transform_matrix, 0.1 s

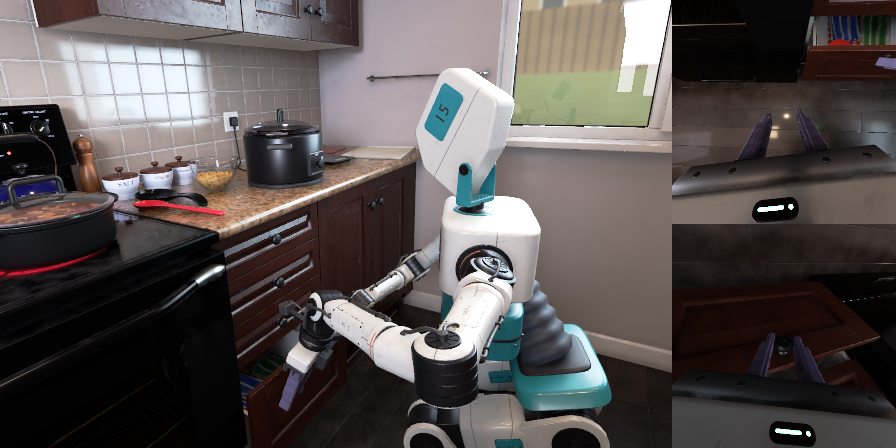R 528 -11 406, 60 20 -78, 26 87 42, 34. L 443 341 580, 37 -5 -93, -13 -99 0, 45. Base. Camera 116 1051 1226, 27 -91 -31, -96 -27 -3
right matrix: -0.757 0.263 0.598 0.528 0.458 0.867 0.197 -0.011 -0.467 0.423 -0.777 0.406; gripper: 0.034
left matrix: 0.921 -0.128 0.368 0.443 -0.120 -0.992 -0.046 0.341 0.371 -0.002 -0.929 0.580; gripper: 0.045
base: 0.000 0.000 0.000

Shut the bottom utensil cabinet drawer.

right matrix: -0.719 0.264 0.642 0.551 0.467 0.869 0.166 -0.020 -0.514 0.419 -0.748 0.406; gripper: 0.024
left matrix: 0.921 -0.128 0.367 0.443 -0.120 -0.992 -0.046 0.341 0.370 -0.002 -0.929 0.580
